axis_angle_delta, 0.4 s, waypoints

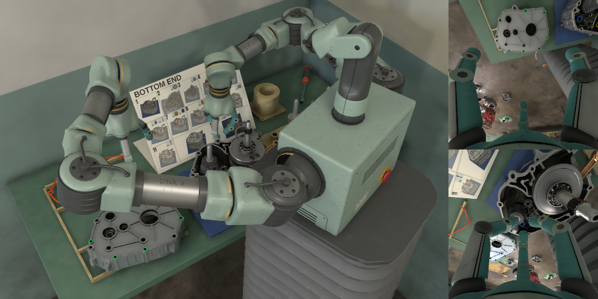R 457 -87 238, 1 0 -100, -99 10 -1, 22, tips 0 -19 146, 16 10 146, -16 10 146. L 465 262 402, 0 0 -100, 0 -100 0, 142, tips 0 82 147, 71 -41 147, -71 -41 147. Base. Camera -295 785 1295, 46 -54 -70, -76 -65 0

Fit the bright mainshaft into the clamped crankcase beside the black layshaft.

right position: -2.0 -16.5 0.2; rotation: -0.66 0.71 -0.26 0.2; gripper: 2.4; thumb: 0.0 -0.1 0.0; index: 0.0 0.0 0.0; middle: 0.0 0.0 0.0
left position: 0.0 -0.1 0.0; rotation: 0.99 -0.02 -0.14 0.1
base: 0.0 0.0 0.0
